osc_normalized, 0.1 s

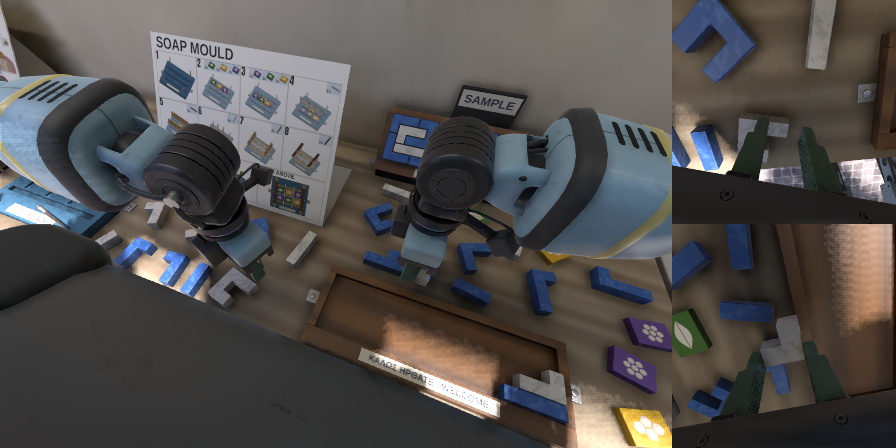R 419 -11 933, 0 0 -100, -100 1 0, 38. L 321 235 928, 1 -1 -100, -33 -94 1, 30. Base. Head 21 53. Camera 173 27 1326, 56 21 -80, 36 -93 0

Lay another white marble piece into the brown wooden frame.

[0.000, 0.000, 0.000, 0.000, 0.000, 0.000, 0.48, 0.000, 0.000, 0.000, 0.000, 0.000, 0.000, 0.45, -0.061, -0.103, -0.001, 0.000, 0.000]
